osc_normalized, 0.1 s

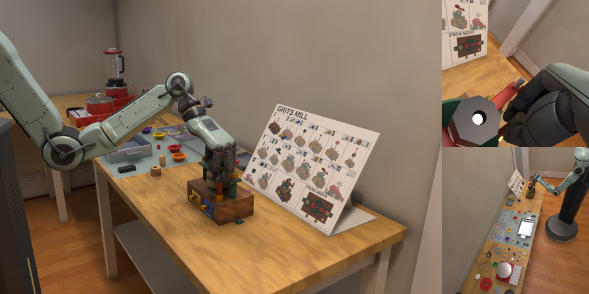R 68 -576 925, -1 -1 -100, -77 -63 2, 4, tips 19 43 149, 31 67 151, 8 66 150, -13 52 68. Base. Camera -849 -451 1327, 94 -13 -33, -14 -99 0

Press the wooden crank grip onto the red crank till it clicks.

[0.000, 0.000, 0.000, 0.000, 0.000, 0.000, 0.99, 0.000, 0.000, 0.000, 0.000, 0.000, 0.000, 0.000, 0.000, 0.000, 0.000, 0.000, 0.000, 0.000, 0.000, 0.000]
